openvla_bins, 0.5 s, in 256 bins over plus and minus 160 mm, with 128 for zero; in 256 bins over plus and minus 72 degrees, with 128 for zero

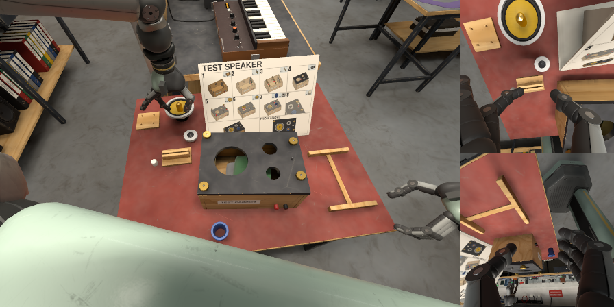R 431 146 509, -57 38 73, -12 84 -52, 70, tips 0 -45 145, 23 44 147, 0 43 147, -23 43 147. L -175 -150 658, -1 53 85, 100 9 -5, 43, tips 0 31 145, 23 -102 129, 0 -30 146, -23 -102 129. Base. Camera 1473, 0 -53 -85

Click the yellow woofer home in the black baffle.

128 128 128 128 128 128 143 128 128 128 128 128 128 128 128 128 128 128 128 106 84 182 128 117 110 88 128 128 128 128 128 128 128 128 128 128 128 128 128 128 128
